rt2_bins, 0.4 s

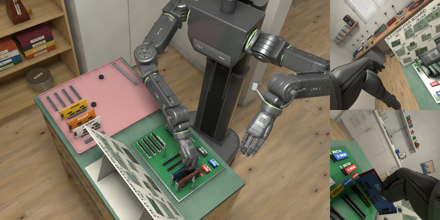R 576 205 95, 38 10 -92, 20 96 19, 0, tips 13 35 103, 20 43 105, 5 43 105, -9 36 47, -19 35 43. L 500 365 340, 0 0 -100, -100 0 0, 81, tips 13 10 103, 18 -89 104, 3 -90 105, -11 -90 102, -24 -88 86. Base. Camera 1150 473 1202, -52 -35 -78, -61 79 4

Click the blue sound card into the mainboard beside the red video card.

0 127 127 123 130 128 129 255 128 128 128 128 128 128 128 128 128 128 128 128 128 128 128 128 128 128 128 128 128 0 128 128 128 128 128 128 128 128 128 128 128 128 128 128 128 128 128 128
